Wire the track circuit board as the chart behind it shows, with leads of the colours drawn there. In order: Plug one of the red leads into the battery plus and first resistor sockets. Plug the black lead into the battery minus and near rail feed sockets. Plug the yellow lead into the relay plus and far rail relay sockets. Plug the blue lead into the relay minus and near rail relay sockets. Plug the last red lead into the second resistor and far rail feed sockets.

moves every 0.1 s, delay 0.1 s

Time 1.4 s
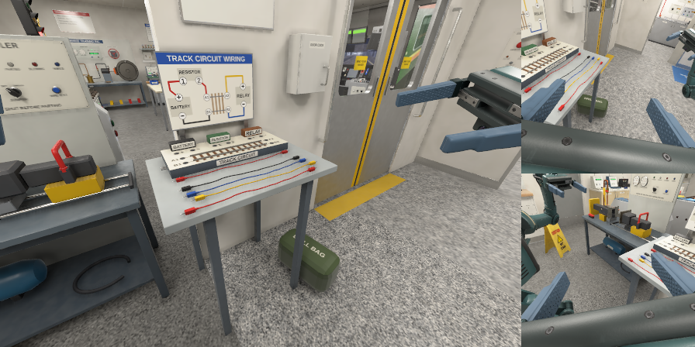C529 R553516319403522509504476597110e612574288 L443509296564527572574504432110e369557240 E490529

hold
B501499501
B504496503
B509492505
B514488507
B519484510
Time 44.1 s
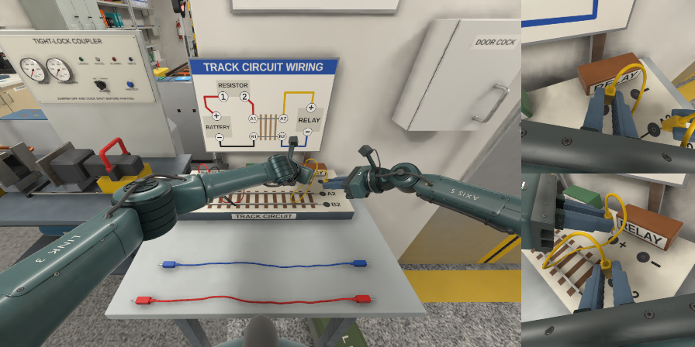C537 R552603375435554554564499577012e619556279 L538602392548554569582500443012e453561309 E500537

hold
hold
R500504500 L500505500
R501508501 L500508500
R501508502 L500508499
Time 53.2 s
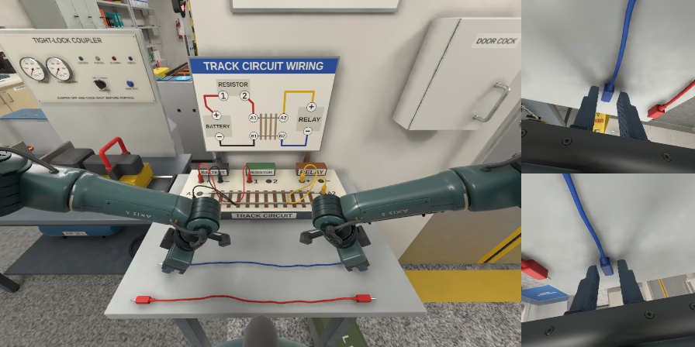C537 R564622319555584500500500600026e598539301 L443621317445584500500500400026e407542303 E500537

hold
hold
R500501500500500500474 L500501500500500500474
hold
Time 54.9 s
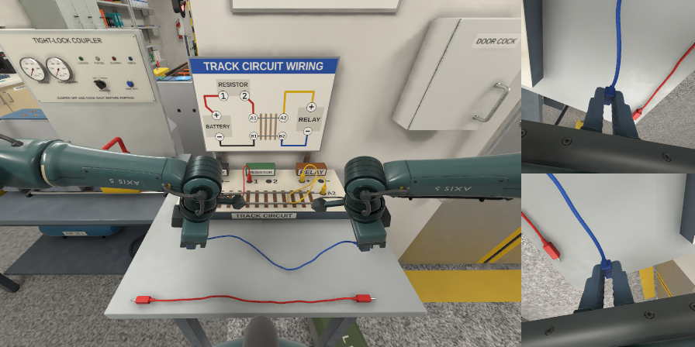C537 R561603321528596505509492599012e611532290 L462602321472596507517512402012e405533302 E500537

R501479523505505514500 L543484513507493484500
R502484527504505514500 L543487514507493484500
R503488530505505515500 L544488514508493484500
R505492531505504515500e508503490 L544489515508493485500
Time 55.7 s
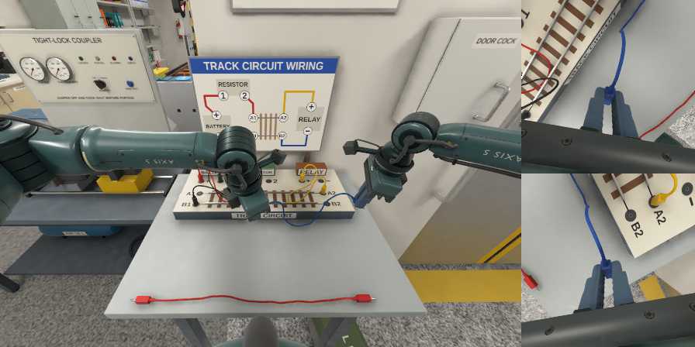C537 R563592345485597517529487595012e621533279 L499591334514595526544518412012e417534307 E500537

R506498532505504515500 L543495518508493485500e518508506
R506498532505504515500 L543498519507493484500e521512506
R506497532505505515500 L543499520508494484500e520512505
R505497532505505515500 L542501520508494485500
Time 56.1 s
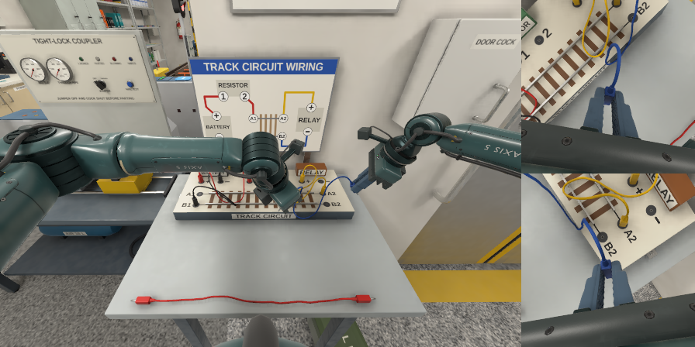C537 R566592359466591525538488592012e621536279 L518590342531587539557515419012e426538310 E500537

R505497532505505515500 L541503520508493485500
R505495532505504514500 L541505522508493484500
R506496532505504514500 L539509522508493484500
R506497532505505515500 L537513522508493485500
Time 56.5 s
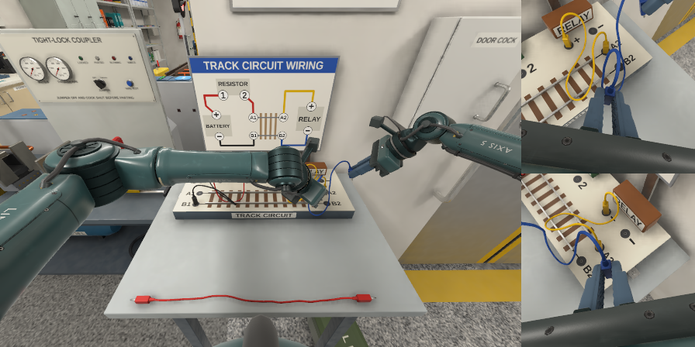C537 R568589373449579534546491588012e619541282 L536591351545573552568509427012e436545312 E500537

R506497532505505515500 L535516522508494485500
R503499532505505515500 L529519520507495487500
R498503531505505514500 L522520518505495489500
R490511524504504512500 L514517512503497493500
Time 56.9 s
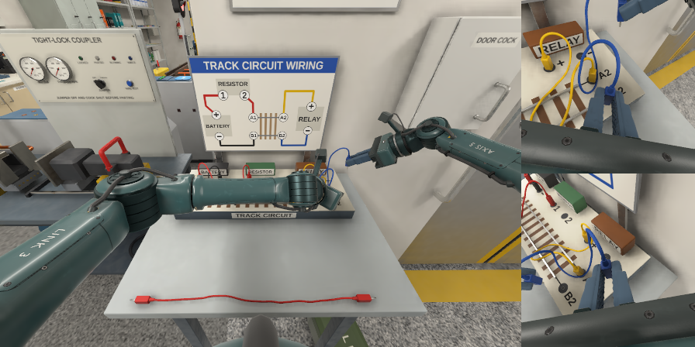C537 R569588389435561544554497584012e612549290 L551599361553556563576500436012e449561309 E500537

R484516516503503510500 L506512507
R479520508502502506500 L502506503501500500500
R477521502 L500503501
R478520498
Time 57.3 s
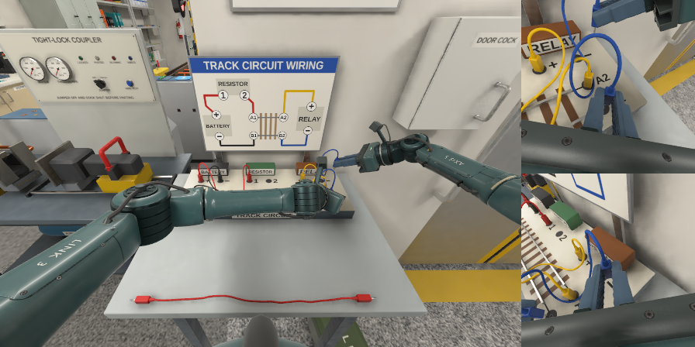C537 R561596393430553548557500582012e607557292 L553602363554554565577500436012e452564308 E500537

R481518497
R487514498
R492509499
hold
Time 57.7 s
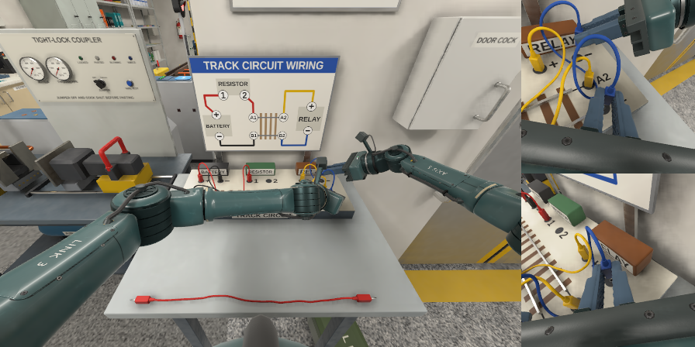C537 R555602392431553548557500582012e606559293 L553602363554554565577500436012e452564308 E500537

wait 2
R500500500
hold
R499503500 L501503501
R498505500 L502506501
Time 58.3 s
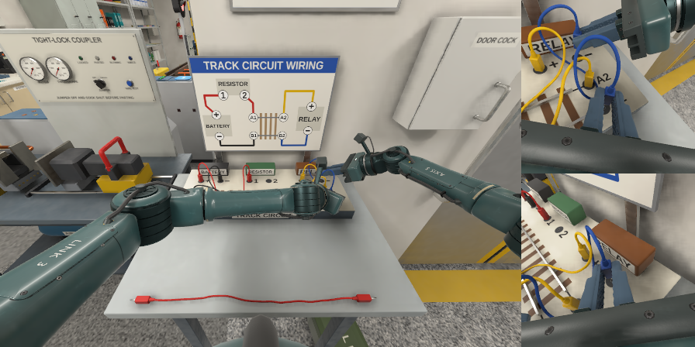C537 R555603392431554548557500582012e606560293 L553603364554554565577500436012e452564308 E500537

R498506500 L501507500
R499505500 L500506499
R500506500 L500507500e501500499
R500507500 L500507500
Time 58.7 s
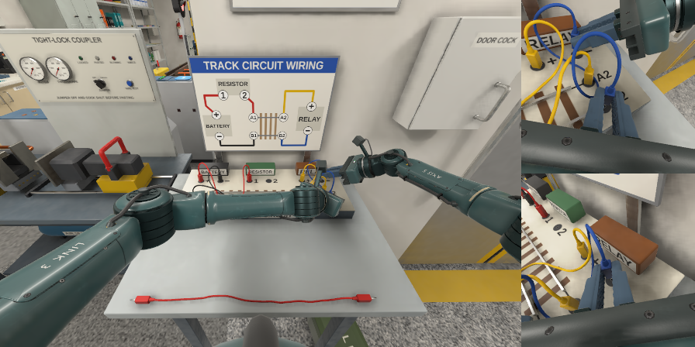C537 R554606393431553548557500582012e605561293 L553606364554554565577500436012e452565308 E500537

R500508499 L500508500
R501510500 L500511500
R500511500 L501512501
hold
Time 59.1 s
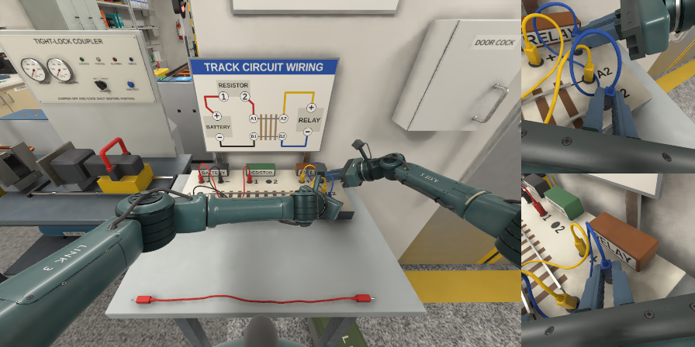C537 R554608393431553549557500582012e604563293 L553608364554553565577500436012e453566308 E500537

hold
R499508500499500499500 L501509501499500501500
R499512500498500498500 L501513501498500501500
R499515500 L501516502497500502500
R499517500497499498500 L501519502
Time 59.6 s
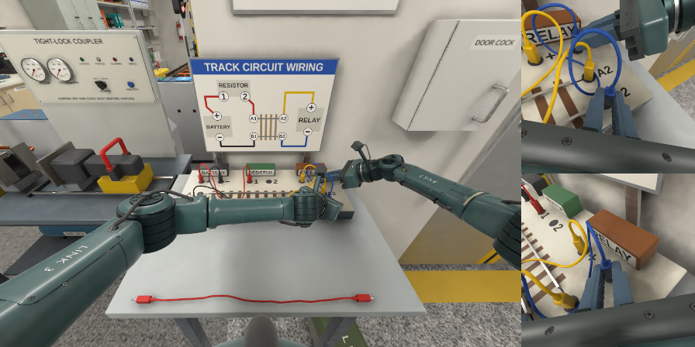C537 R555609393431554549558499582012e604564294 L553608364554553565577500436012e453567308 E500537

R499516500497499498500 L501519502497500502500
R499517500 L501518501497500502500
hold
hold
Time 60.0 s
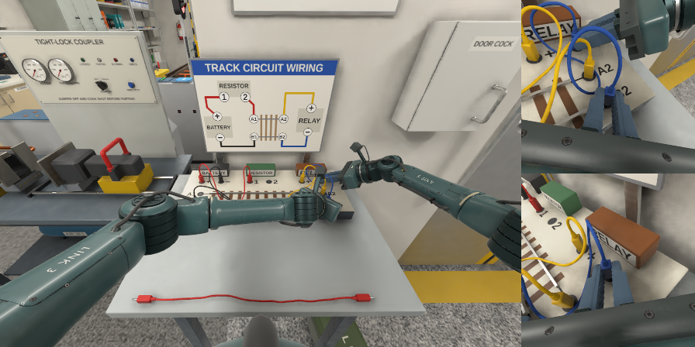C537 R555610394431554549558499582012e603564295 L554610365554554565577500436012e454567308 E500537

R499512500498499498500 L501513501
R499508500499499499500 L501508501498500501500
R499503500 L501503501499500500500
R500498500500500500500 L501499501500500500500
L501498501
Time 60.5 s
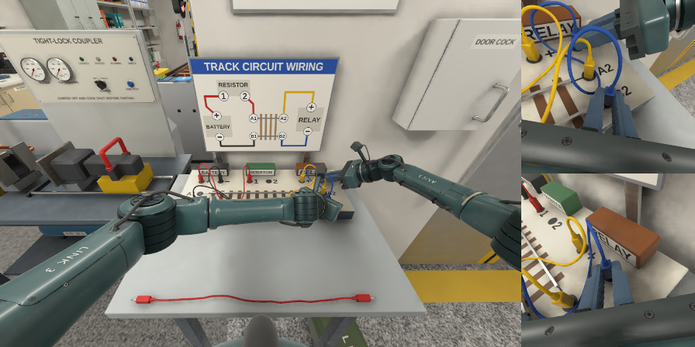C537 R554609393431554548557500582012e604563293 L553609364554554565577500436012e453567307 E500537

hold
hold
R500497500500500501514 L501498501501500499514
hold
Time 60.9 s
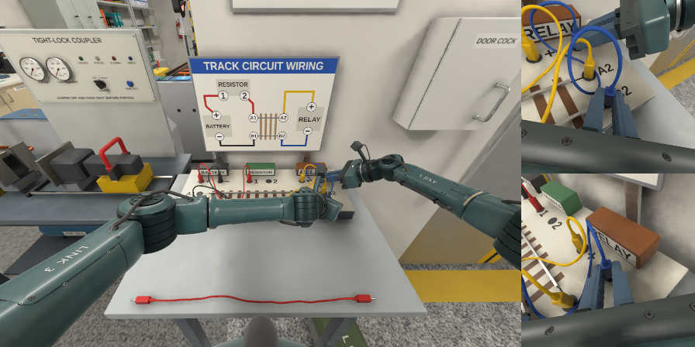C537 R554610392431554548557500582012e604563293 L553609363554555564577500436012e453567307 E500537

hold
R500502499
hold
hold
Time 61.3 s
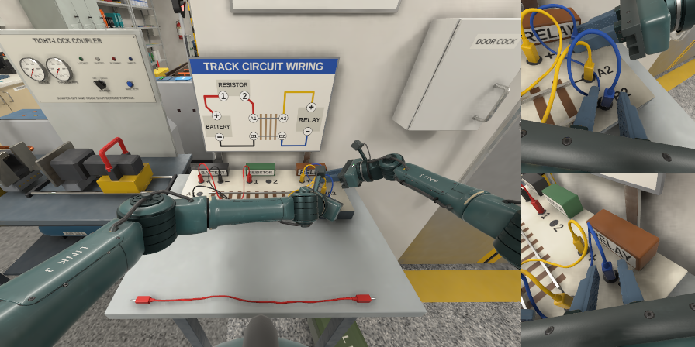C537 R554609392431554548557500582026e604563293 L553609364554554565577499436026e453567307 E500537

hold
hold
hold
R504495497 L496494495
R508489494500499499500 L491487490500500501500
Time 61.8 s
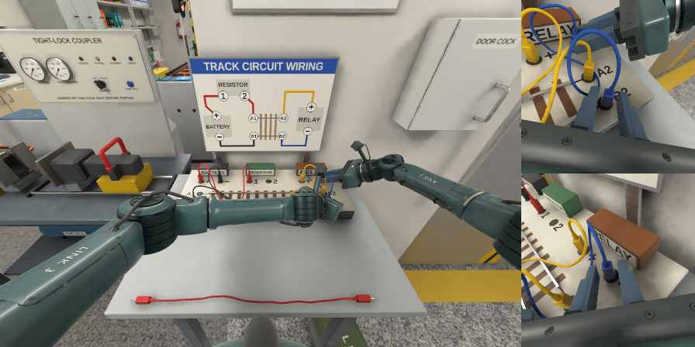C537 R554609392431554548557500582026e604563293 L553609363554554565577499436026e453567307 E500537

R513482488499499496500e517481492 L484478483498501504500e481481508
R514478482498497492500 L479473476496503508500e477471510
R514476476496496488500 L474473471495505512500e475466509
R511480472495495485500 L471478469493507514500e478464507
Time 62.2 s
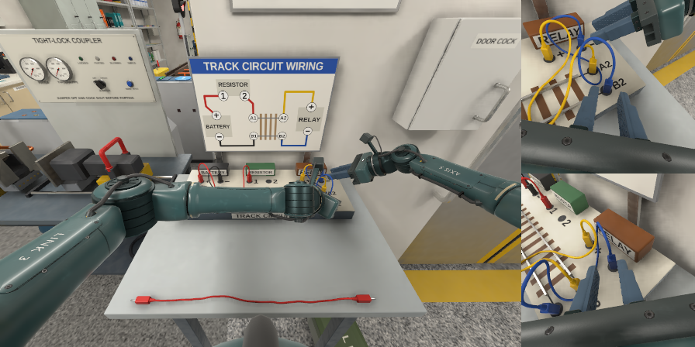C537 R560601386434560545555497584026e611556290 L546598355552560561575503434026e445560310 E500537

R508483469495495484500 L468482468492507515500
R505486466495495484500 L465485467492507516500
R502488464495495484500 L463487467492507516500
R500491464494495484500 L462489468492507516500
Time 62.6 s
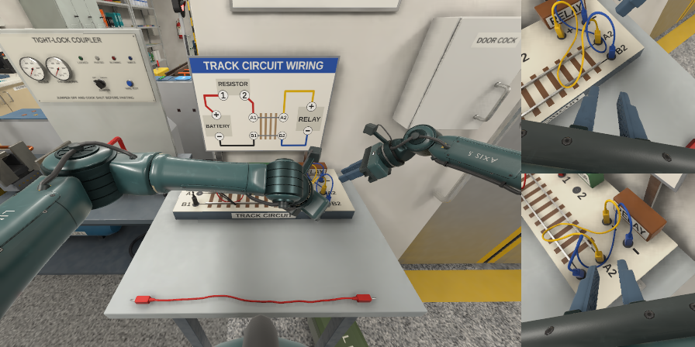C537 R563593372448577536547491588026e618544283 L532590340542576549565512425026e435546312 E500537

R499494463494495484500 L460492469492507516500
R498495462495495484500e505484492 L459494469492507516500
R497496462495495484500e503484494 L458495470492507516500
R497498462494495484500e502486495 L456496470492507517500
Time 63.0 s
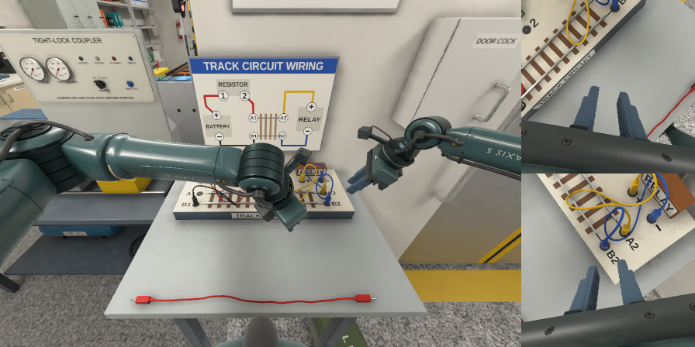C537 R562591356466590527538487592026e622537278 L515588327528589536554517417026e426537310 E500537

R496500463494495484500 L455499472492507517500
R495500463494495484500 L454500473492507516500
R494501463495495484500 L454501475492507516500
R494503463495495485500 L453502476492507516500
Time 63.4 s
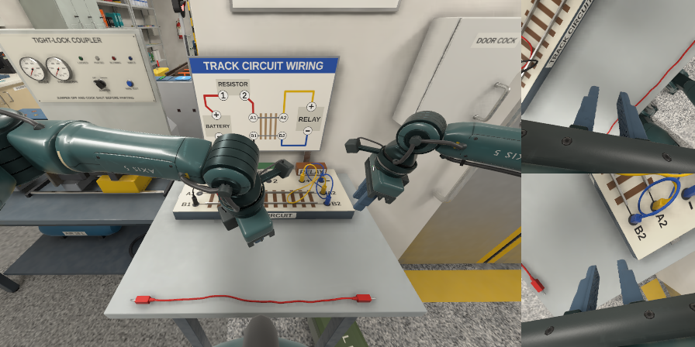C537 R560591337490598517527487595026e622530278 L493587313506597523538519409026e415530306 E500537

R495504463494495485500 L452503477492507516500
R495505463494495484500 L452505479492507516500e479492489
R493507464495495484500e486489516 L451507481492507516500e482496489
R493508465495495484500 L451508483493507516500e481500489
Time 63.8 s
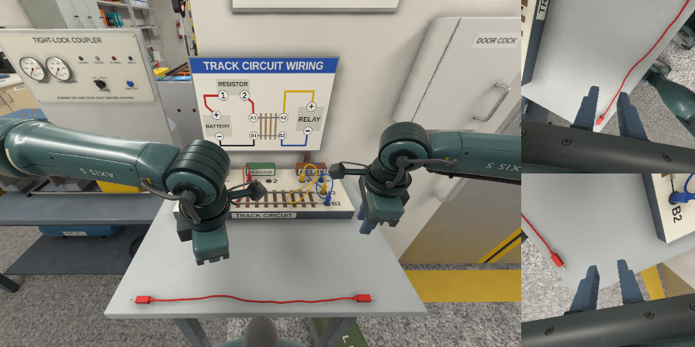C537 R558592323510599510518489598026e619528281 L475588305488598514526516405026e408528302 E500537

R493510466494495484500 L451511484492507516500e481503489
R493513466494495485500 L452514486492507516500e481504489
R494516467494495485500 L453518489493507516500e484505490
R494519470494495484500 L456523491493507516500e492500494
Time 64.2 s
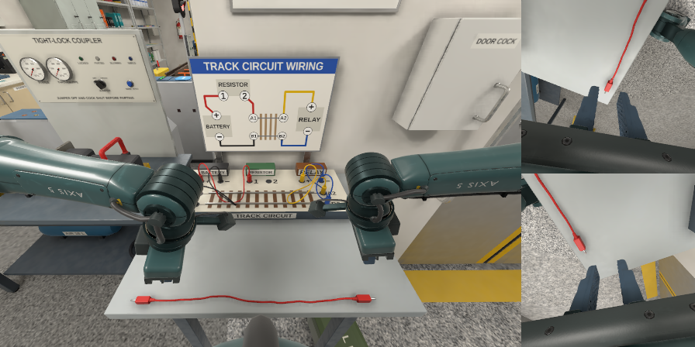C537 R556598308532595504508493599026e610525290 L454594299467594505512510401026e399529297 E500537

R495522477495495485500 L465527494493506515500e501502501
R497523483496496487500 L474528497494506513500
R499519491497497491500 L485523499496504509500
R500512496498498495500 L494515500498503506500
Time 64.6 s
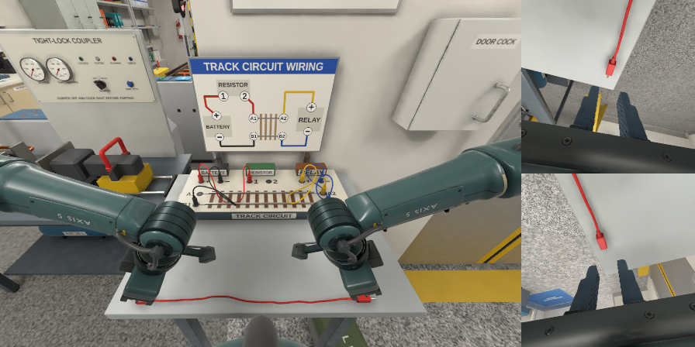C537 R555607299552586501501499600026e596529301 L440606296448586500502501400026e398532297 E500537

L499507500
R500502500 L500502500
R500500500500500500500
R500500500
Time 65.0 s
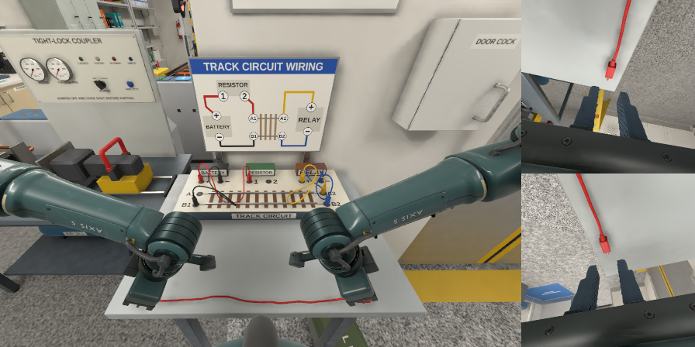C537 R554609298554584500499500600026e593531303 L439609296445584501500500400026e400534299 E500537

R501501500 L500501500
R502504500 L499505500
R504509500 L497510500
R505514500 L496514500
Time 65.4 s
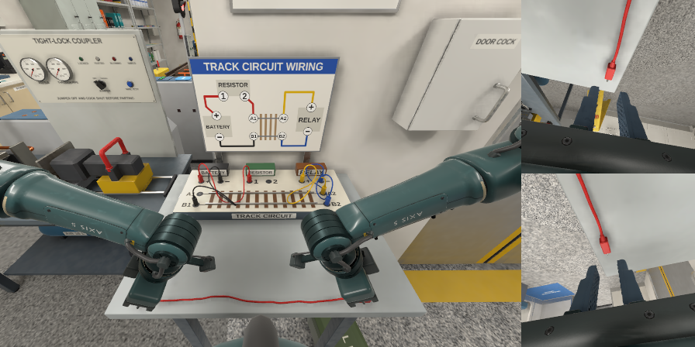C537 R555610298554584501499500600026e593531303 L438610296445584501500501400026e399535298 E500537

R506517500 L495517500499500500500
R505518500500501499500 L495518500
R504518500 L496518500
R502515500 L498515500
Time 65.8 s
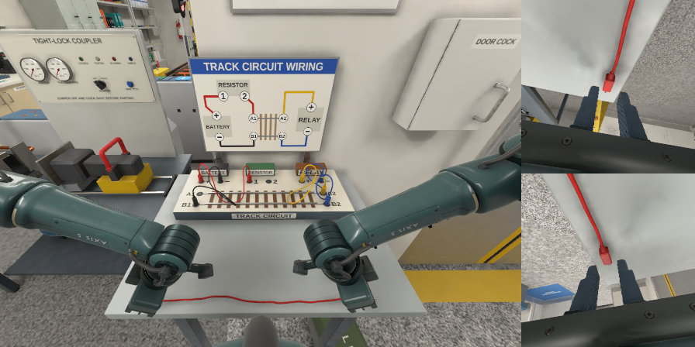C537 R557618298555583500500500600026e593536304 L436617296445584500500500400026e399539298 E500537

R502512500 L498512500
R501508500 L499509500
R501505500 L500505500
L500502500
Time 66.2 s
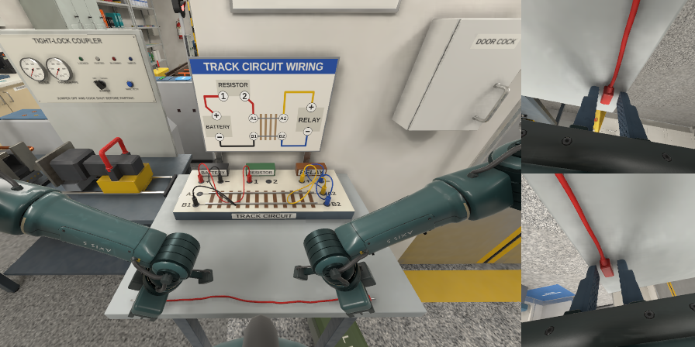C537 R558622298555583500500500600026e593539304 L436622296445584500500499400026e399542298 E500537

R500501500
R500501500500500500474 L500502500500500500474
hold
hold
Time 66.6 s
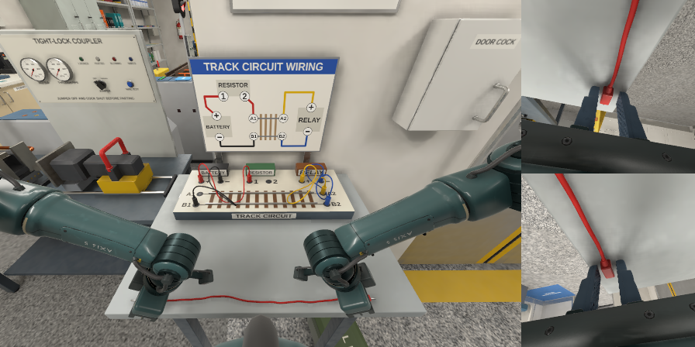C537 R558623298555583500500500600018e593539304 L436622296445583499500499400021e399542299 E500537

hold
hold
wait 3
R499494501500500501500 L500496502501500498500
R496485502501501503500 L501489504501499496500
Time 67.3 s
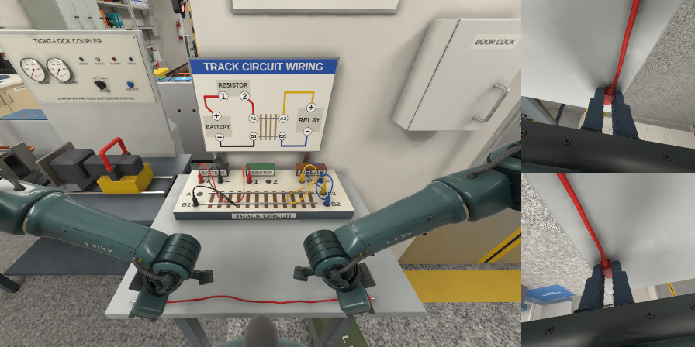C537 R558623298555583500500500600012e593539304 L436622296445584499500499400012e399542299 E500537

R492475505504504508500 L504480507501499492500
R488468509507507512500 L506474510501499487500
R484466514508509514500 L506473515501498484500
R481468519509509514500 L505475520501498484500
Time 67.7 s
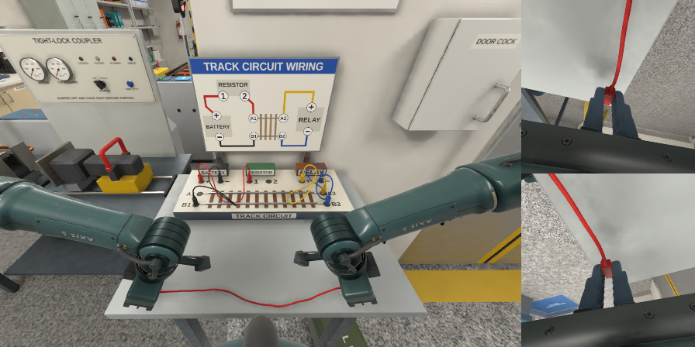C537 R555613300546589502506495600012e598533300 L437615299456590500501501400012e393537293 E500537

R480472524509508514500e510485490 L504477524501499484500
R479476527509508515500e508487491 L504479526502499484500
R478480530508508515500 L503482528502498484500
R477483533508508515500 L503484529501498484500e487497483
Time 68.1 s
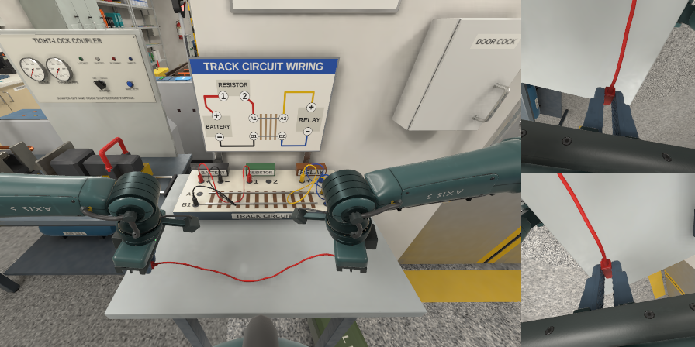C537 R545599311523597511523484596012e604526295 L440603310482598502504503400012e381533281 E500537

R478485535509508515500 L502486531501499484500e491498487
R479488536509508515500 L502488531502499484500e492501489
R479490538509509515500 L502489532502498484500
R479492538509509515500 L502491532502498484500
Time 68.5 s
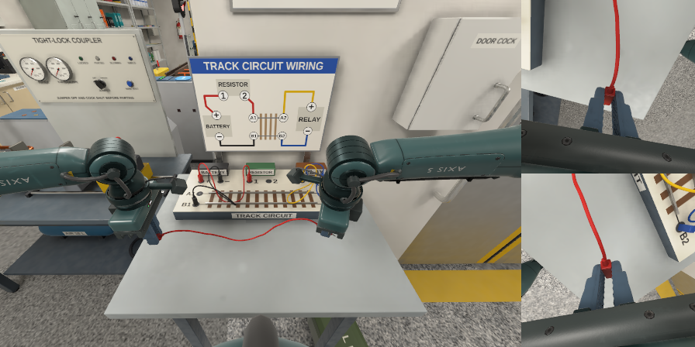C537 R536594325506598520537479591012e605526295 L441597322503600503507503400012e379532277 E500537

R480494539509508515500 L501492533501498484500
R481495540509508515500 L501493533502499484500
R482497540509508515500 L502494534502499483500
R482499540509508515500 L502495534502498483500
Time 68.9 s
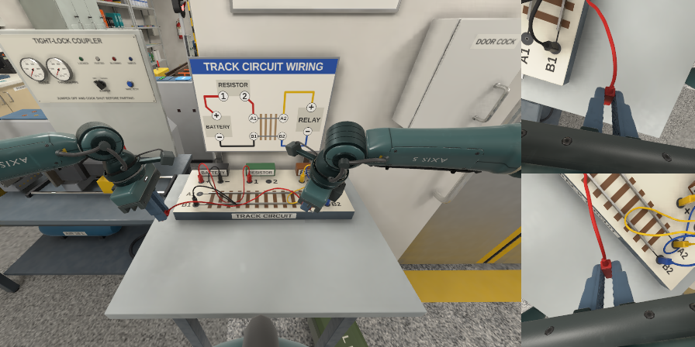C537 R528591342488594532553478582012e604530296 L441594336527596506510503401012e378535276 E500537

R482501540509508514500 L502497533501498484500
R483502540509509515500e493512506 L502499534502498484500
R484503540509509515500e491514507 L502501534502499484500e508511513
R485505540509508515500e490516508 L503502533502499484500e510510515
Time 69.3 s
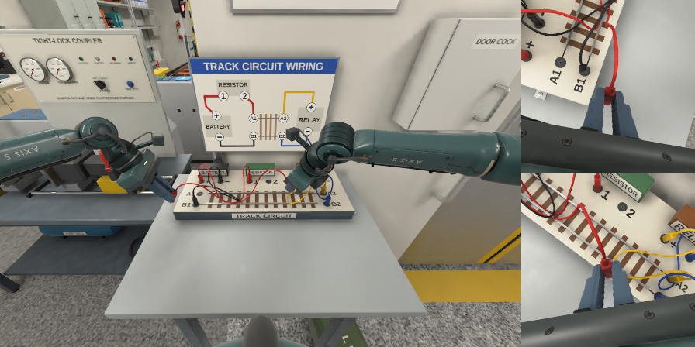C537 R519590361472583548569483571012e600536300 L442592353552585510514503401012e381540281 E500537

R485507540509508515500 L504505533502498484500
R486510539509508515500 L505509532501498484500
R486512538509509515500 L507512529501498484500
R487515536509509514500 L509514526502498484500
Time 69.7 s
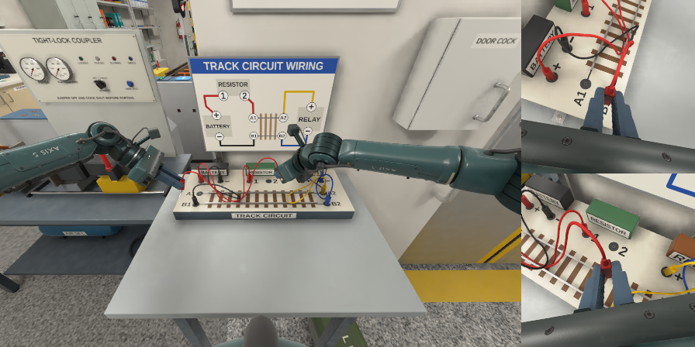C537 R513593379461568562580491560012e595546303 L444594367571569512516501401012e389548289 E500537

R488518531508508513500 L510517521502498486500
R490519525506506510500 L511518515501499489500
R493516517504503506500 L510515508501500494500
R495511509502501502500 L506510503
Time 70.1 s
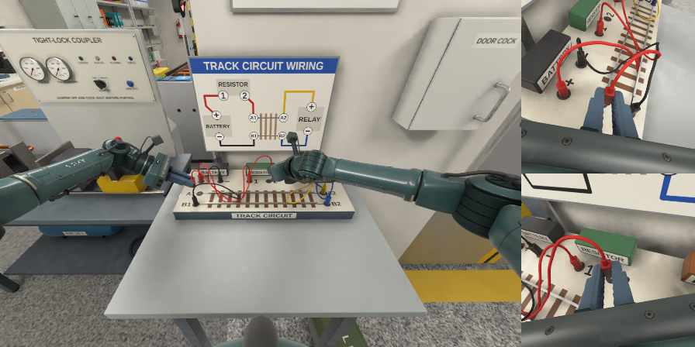C537 R508600390458556572586499551012e589556304 L448600375582555515518500402012e395556294 E500537

R498506503 L503504501
L501501500500499500500
L500500500
hold
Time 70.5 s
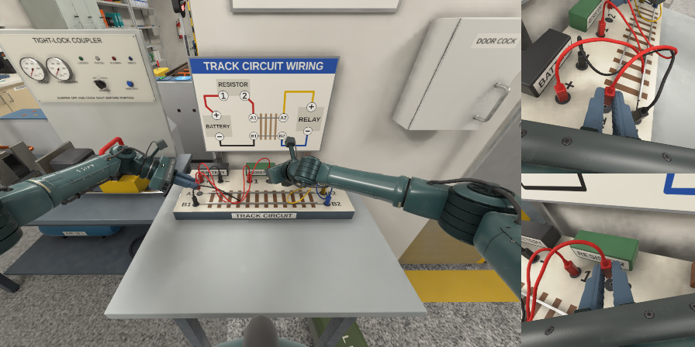C537 R507603393457553573586500551012e586559305 L450603376583554516518500402012e397558294 E500537

hold
hold
hold
hold
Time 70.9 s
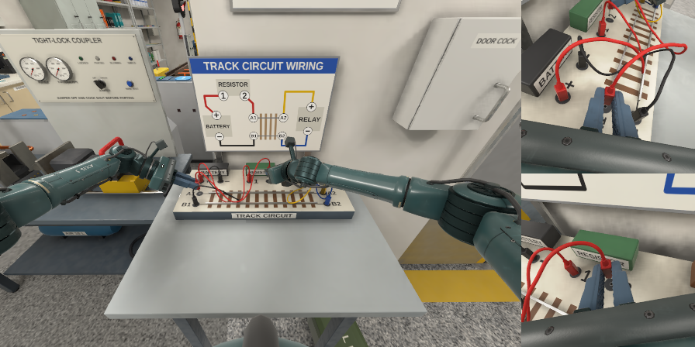C537 R507603393457554573586500551012e586559305 L449603376583554516519500402012e397558294 E500537

hold
hold
hold
hold
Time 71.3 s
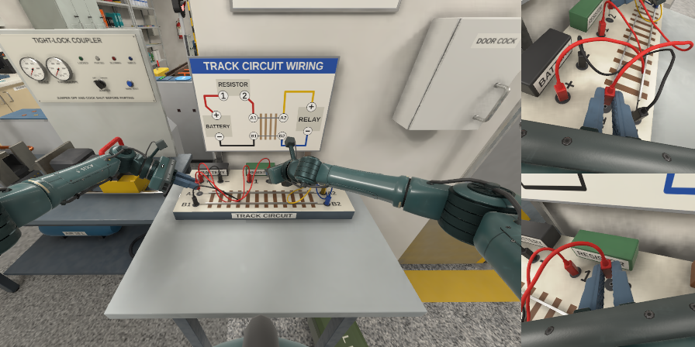C537 R507603393457554573586500551012e587559305 L449603376583554516519500402012e397558294 E500537

hold
R499503497 L501500499
R499505495 L501501498
R499506496 L501503498
R500505499 L501504499
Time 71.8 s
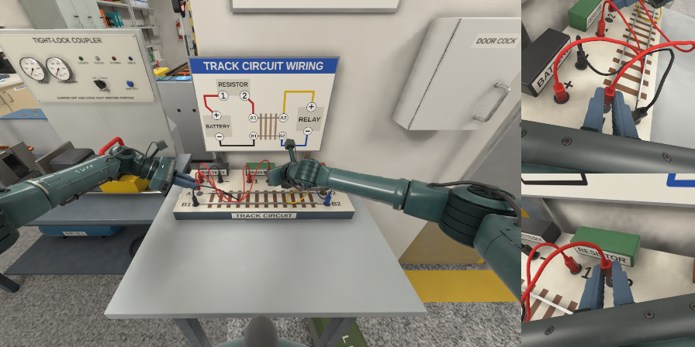C537 R507604391457554573586500551012e587560304 L450603375583554516519500402012e396558294 E500537

R500505500 L500504500
R500504500 L500504501
R500505500 L500505500
R500506500 L500506500
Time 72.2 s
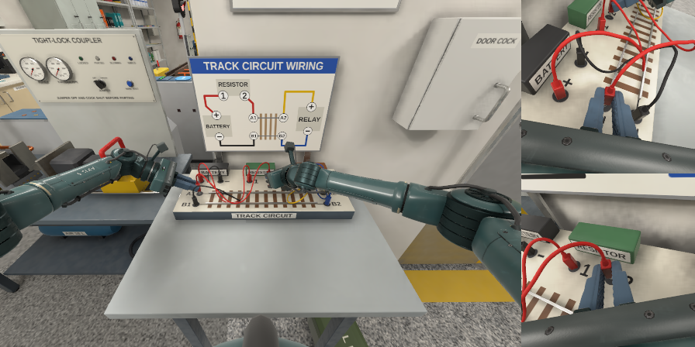C537 R507607391457554573586500551012e587562304 L450605376583553516519500402012e397559294 E500537

R500507500 L500509500
R500508500 L501509500
R500508500 L501508500
hold
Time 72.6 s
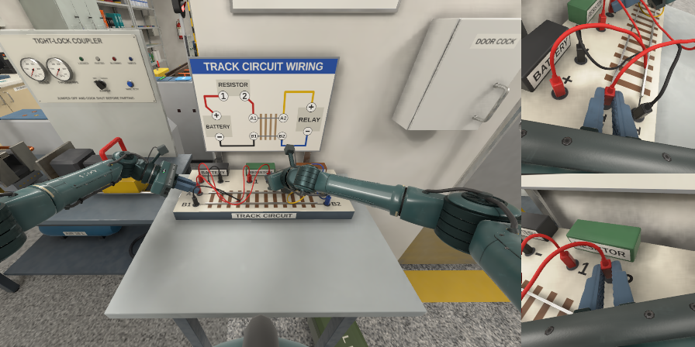C537 R507608392457553573586500551012e586564304 L450607376583553516519500402012e397560295 E500537

hold
R500509500498500499500e497498502 L501509500499501502500
R500513500e496499502 L501513500
R500515500497500498500 L501516500499500503500
R500518500496500498500 L501518500
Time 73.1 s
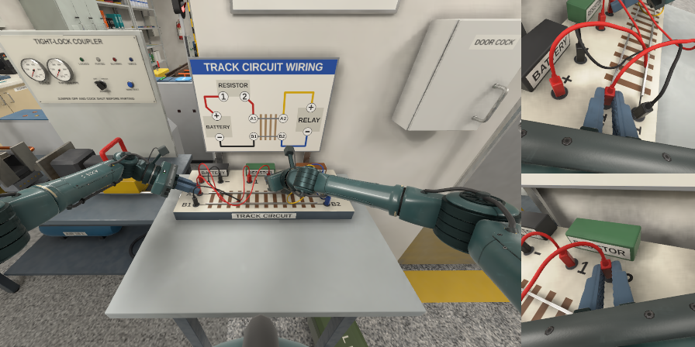C537 R506609392457553573586500551012e586563304 L449608376583553516518501402012e398561296 E500537

R500517500 L501517500498500503500
R500517500496500499500 L501519500498500504500
hold
hold
